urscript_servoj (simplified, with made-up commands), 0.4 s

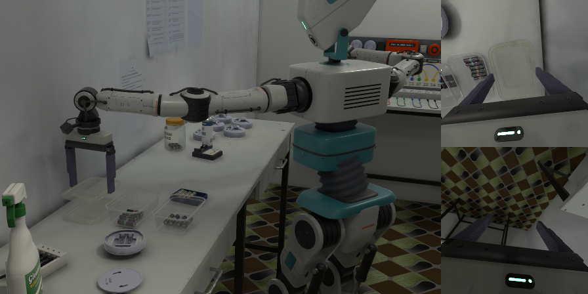R joints 115 72 -112 92 -106 78 -119, 534 -532 141, 35 -29 -89, 65 76 0, 128. L joints 70 91 -63 33 84 -94 -112, 207 817 81, 0 0 -100, 80 59 0, 118. Torso joints 367. Base. Camera -1167 1278 648, 79 -53 -30, -55 -84 2
right: servoj([2.0138, 1.2648, -1.9518, 1.6057, -1.8471, 1.3680, -2.0742])
right: rq_move(1)
left: servoj([1.2234, 1.5864, -1.0986, 0.5721, 1.4703, -1.6386, -1.9513])
left: rq_move(21)
set_torso([0.367])
set_base([0.000, 0.000, 0.0000])

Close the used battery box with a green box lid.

right: servoj([2.0132, 1.2650, -1.9519, 1.6055, -1.8467, 1.3671, -2.0747])
left: servoj([1.2335, 1.9097, -1.2753, 1.0479, 1.6790, -1.6027, -1.7774])
left: rq_move(28)
